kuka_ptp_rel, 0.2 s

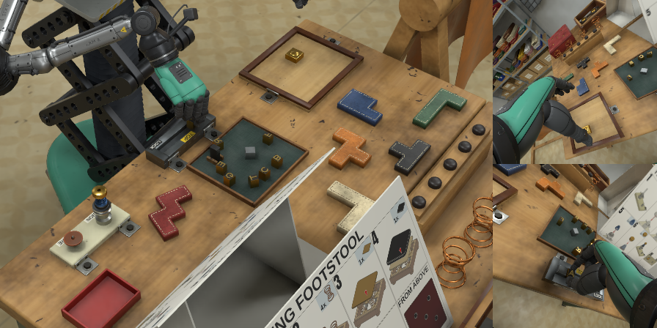R joints 15 59 -10 133 36 -86 49, 449 -275 44, 0 0 -100, 99 -17 0, 7, tips 15 31 124, 16 60 126, 7 45 62, -10 42 56, -22 42 51. L joints 108 17 -77 99 65 -98 77, 495 -47 240, 0 0 -100, -100 0 0, 96, tips 15 12 123, 21 -106 124, 4 -106 125, -13 -107 122, -28 -104 102. Torso joints 233. Camera 1206 -1244 1175, -38 59 -72, 83 56 2

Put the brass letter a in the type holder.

R: GRIP(8.6)
R: SET_thumb({thumb_x 0.0, thumb_y -3.0, thumb_z 0.2})
R: SET_index({index_x -0.1, index_y 2.5, index_z 0.4})
